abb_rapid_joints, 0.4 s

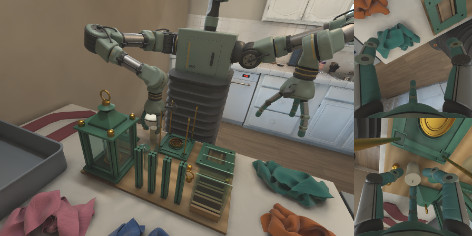R joints 95 29 -118 128 -125 80 -93, 361 -116 82, 0 0 -100, 99 -17 0, 47, tips 0 -31 147, 27 16 146, -27 16 146. L joints -17 118 15 129 -95 84 -71, 336 374 262, 0 0 -100, 0 -100 0, 142, tips 0 82 147, 71 -41 147, -71 -41 147. Torso joints 392. Base. Camera 963 186 530, -83 -27 -50, -36 93 9
T_ROB_R: MoveAbsJ [95.2,29.3,-117.8,127.8,-125.2,79.7,-93.1], vmax, fine, tool0;
T_ROB_R: g_MoveTo 46.5;
T_ROB_R: Set_thumb [0.0,-31.4,146.6];
T_ROB_R: Set_index [27.0,15.7,146.1];
T_ROB_R: Set_middle [-27.0,15.7,146.3];
T_ROB_L: MoveAbsJ [-16.5,118.1,15.3,128.7,-94.6,84.4,-71.1], vmax, fine, tool0;
T_ROB_L: g_MoveTo 142.1;
T_ROB_L: Set_thumb [0.0,82.0,146.6];
T_ROB_L: Set_index [71.1,-41.0,146.5];
T_ROB_L: Set_middle [-71.1,-41.0,146.5];
Set_torso [392.2];
Set_base [0.0,0.0,0.0];

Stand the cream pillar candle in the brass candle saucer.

T_ROB_R: MoveAbsJ [94.4,29.1,-118.3,127.3,-126.0,79.3,-92.8], vmax, fine, tool0;
T_ROB_R: g_MoveTo 41.9;
T_ROB_R: Set_thumb [0.0,-27.4,146.6];
T_ROB_R: Set_index [23.9,13.7,146.1];
T_ROB_R: Set_middle [-24.0,13.7,146.3];
Set_base [0.0,0.1,0.0];
